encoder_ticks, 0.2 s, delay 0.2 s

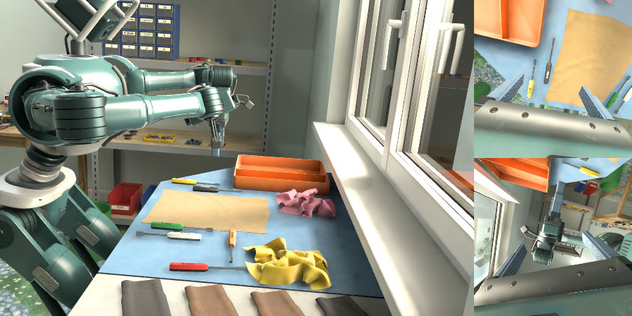R joints 103 57 -99 115 -17 38 -98, 403 -38 1017, -4 96 -27, -88 -16 -44, 110. L joints 93 34 -82 110 95 -98 77, 405 99 888, 0 0 -100, 0 -100 0, 110. Torso joints 263. Base. Camera 541 -1229 1242, -6 96 -28, 100 7 6
3225,2696,919,3351,1851,2481,936,110,3105,2430,1111,3301,3134,935,2925,110,263,0,0,2048

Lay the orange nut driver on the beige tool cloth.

3182,2695,879,3316,2128,2157,1030,110,3106,2430,1112,3300,3136,934,2924,110,261,0,0,2048
